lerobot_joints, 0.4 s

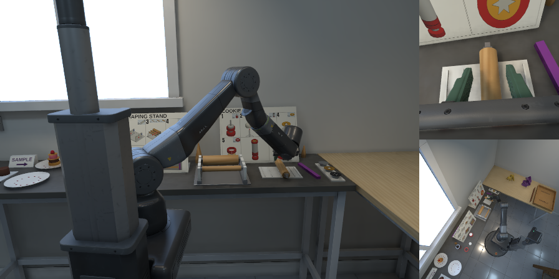R joints 55 63 69 -111 -43 -110, 610 -497 70, 74 5 -67, 6 -100 0, 50. Torso joints 480. Base. Camera -648 -303 496, 96 12 -26, 12 -99 -2
{"j1.pos": 54.9, "j2.pos": 62.6, "j3.pos": 69.1, "j4.pos": -111.0, "j5.pos": -42.7, "j6.pos": -110.0, "grip.pos": 45, "t1.pos": 480.1, "forward.pos": 0.0, "left.pos": 0.0, "turn_left.pos": 0.0}

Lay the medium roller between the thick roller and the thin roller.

{"j1.pos": 54.8, "j2.pos": 65.6, "j3.pos": 69.0, "j4.pos": -108.5, "j5.pos": -42.4, "j6.pos": -113.6, "grip.pos": 45, "t1.pos": 480.1, "forward.pos": 0.1, "left.pos": -0.1, "turn_left.pos": 0.0}
